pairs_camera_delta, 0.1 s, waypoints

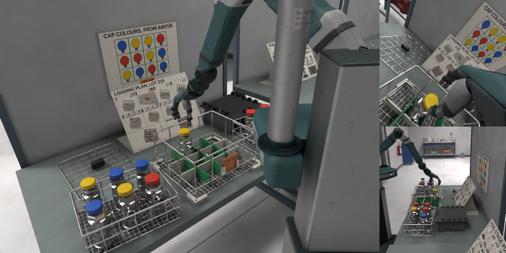R -28 -30 1100, 1 90 45, -65 -34 69, 58, tips 15 10 124, 24 83 125, 6 83 125. Base. Camera 1443, -6 -88 -46

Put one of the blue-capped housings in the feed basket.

position x=-42 y=+15 z=-46 rotation rx=+2.0 ry=-8.9 rz=-7.1 thumb thumb_x=+0 thumb_y=+0 thumb_z=+0 index index_x=+0 index_y=+0 index_z=+0 middle middle_x=+0 middle_y=+0 middle_z=+0 | base forward=+0 left=+0 turn_left=+0.0
